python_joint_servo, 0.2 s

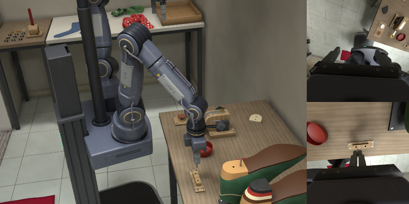R joints 8 2 -45 121 -15 43 -30, 226 -464 97, 0 0 -100, -23 -97 0, 4. L joints -32 6 2 69 -18 115 28, 339 164 465, 0 0 -100, 0 -100 0, 110. Torso joints 482. Base. Camera -251 -1455 990, 27 82 -50, 94 -35 -7
right.servo_j([0.144, 0.035, -0.792, 2.107, -0.268, 0.743, -0.529])
right.gripper.move(0.004)
left.servo_j([-0.563, 0.106, 0.042, 1.212, -0.321, 2.010, 0.496])
left.gripper.move(0.110)
torso.move(0.482)
base.move(0.000, 0.000, 0.000)

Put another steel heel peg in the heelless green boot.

right.servo_j([0.133, -0.020, -0.780, 1.982, -0.286, 0.913, -0.540])
right.gripper.move(0.000)
